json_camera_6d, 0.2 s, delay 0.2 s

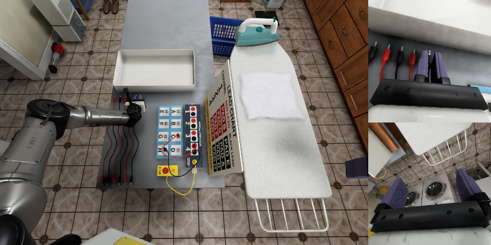R 417 116 354, 0 36 93, 96 28 -11, 94. L -251 -133 912, -2 -63 77, 100 -4 -1, 10. Head 17 69. Camera 849, 0 -36 -93
{"right": {"position": [0.417, 0.116, 0.354], "rotation": [0.295, -0.891, 0.345, 0.955, 0.276, -0.105], "gripper": 0.094}, "left": {"position": [-0.251, -0.133, 0.912], "rotation": [-0.032, -0.772, -0.635, 0.999, -0.036, -0.006], "gripper": 0.010}, "head": [0.301, 1.201]}

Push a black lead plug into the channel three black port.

{"right": {"position": [0.417, 0.116, 0.354], "rotation": [0.295, -0.891, 0.345, 0.956, 0.275, -0.106], "gripper": 0.094}, "left": {"position": [-0.196, -0.124, 0.830], "rotation": [-0.202, -0.905, -0.376, 0.979, -0.200, -0.044], "gripper": 0.000}, "head": [0.303, 1.201]}
